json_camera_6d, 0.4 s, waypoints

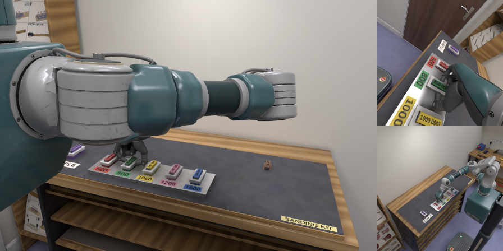R -178 121 866, -4 94 33, -94 -15 31, 18, tips 17 22 107, 18 66 108, 6 45 65, -10 43 57, -22 41 52. Base. Camera 456, 1 -93 -36
{"arm": {"position": [-0.178, 0.121, 0.866], "rotation": [-0.345, 0.298, -0.890, -0.938, -0.151, 0.313], "gripper": 0.018, "thumb": [0.017, 0.022, 0.107], "index": [0.018, 0.066, 0.108], "middle": [0.006, 0.045, 0.065], "ring": [-0.010, 0.043, 0.057], "little": [-0.022, 0.041, 0.052]}, "base": [0.000, 0.000, 0.000]}

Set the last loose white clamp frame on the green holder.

{"arm": {"position": [-0.177, 0.115, 0.862], "rotation": [-0.312, 0.336, -0.889, -0.950, -0.128, 0.285], "gripper": 0.022, "thumb": [0.017, 0.020, 0.107], "index": [0.018, 0.068, 0.108], "middle": [0.006, 0.045, 0.064], "ring": [-0.010, 0.042, 0.057], "little": [-0.021, 0.041, 0.052]}, "base": [0.000, 0.000, 0.000]}
